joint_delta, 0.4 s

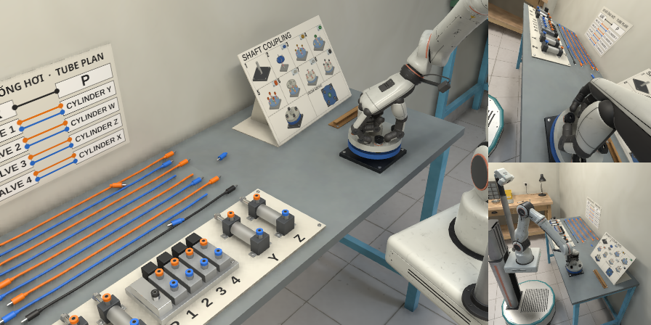R joints 26 12 122 27 67 -140, 484 -57 76, 0 0 -100, 40 92 0, 18, tips 24 39 155, 24 95 157, 9 62 105, -14 57 94, -30 55 85. Torso joints 516. Base. Camera -447 868 880, 73 -39 -56, -50 -87 -4

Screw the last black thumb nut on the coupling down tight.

R502498505508500490501t500500500i500500500m500500499r500500500l500500500 B500500500
